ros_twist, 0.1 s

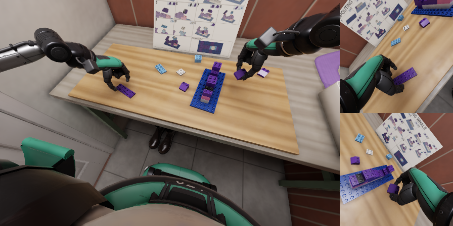R 506 -125 127, 2 0 -100, 91 42 1, 15, tips 17 26 125, 17 67 126, 6 45 63, -10 43 56, -22 42 51. L 418 314 61, -6 2 -100, -92 38 6, 32, tips 15 -14 124, 15 -79 125, 6 -44 74, -10 -40 66, -21 -39 59. Base. Camera 141 19 420, 46 16 -87, 25 -97 -4

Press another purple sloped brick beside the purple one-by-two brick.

right_twist: {linear: {x: -0.054, y: 0.072, z: 0.013}, angular: {x: -0.02, y: 0.04, z: 0.68}}
right_gripper: {position: 0.000}
right_thumb: {thumb_x: 0.000, thumb_y: 0.000, thumb_z: 0.000}
right_index: {index_x: 0.000, index_y: 0.000, index_z: 0.000}
right_middle: {middle_x: 0.000, middle_y: 0.000, middle_z: 0.000}
right_ring: {ring_x: 0.000, ring_y: 0.000, ring_z: 0.000}
right_little: {little_x: 0.000, little_y: 0.000, little_z: 0.000}
left_twist: {linear: {x: 0.000, y: 0.000, z: 0.000}, angular: {x: 0.00, y: 0.00, z: 0.00}}
left_gripper: {position: 0.032}
left_thumb: {thumb_x: 0.000, thumb_y: 0.000, thumb_z: 0.000}
left_index: {index_x: 0.000, index_y: 0.000, index_z: 0.000}
left_middle: {middle_x: 0.000, middle_y: 0.000, middle_z: 0.000}
left_ring: {ring_x: 0.000, ring_y: 0.000, ring_z: 0.000}
left_little: {little_x: 0.000, little_y: 0.000, little_z: 0.000}
cmd_vel: {linear: {x: 0.000, y: 0.000}, angular: {z: 0.00}}
